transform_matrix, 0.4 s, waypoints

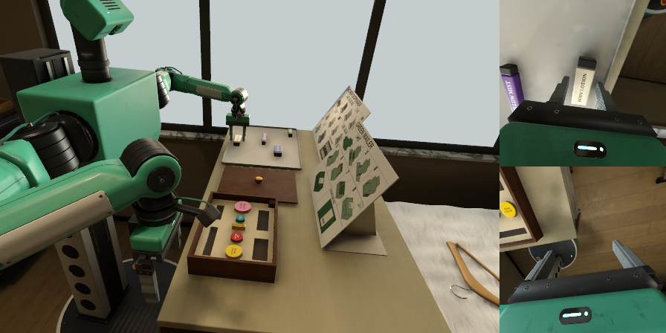R 405 -393 1033, 0 0 -100, 9 -100 0, 110. L 319 598 847, 0 0 -100, -99 -10 0, 50. Base. Camera 608 -749 1469, -14 86 -49, 98 19 4
right matrix: 0.996 0.091 0.004 0.405 0.091 -0.996 0.002 -0.393 0.004 -0.002 -1.000 1.033; gripper: 0.110
left matrix: 0.103 -0.995 0.000 0.319 -0.995 -0.103 0.001 0.598 -0.001 0.000 -1.000 0.847; gripper: 0.050
base: 0.000 0.000 0.000

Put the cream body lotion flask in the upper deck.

right matrix: 0.996 0.087 0.002 0.404 0.087 -0.996 0.003 -0.393 0.002 -0.002 -1.000 1.033
left matrix: 0.112 -0.994 0.001 0.320 -0.994 -0.112 0.001 0.598 0.000 -0.001 -1.000 0.846; gripper: 0.025
base: 0.001 -0.001 0.001
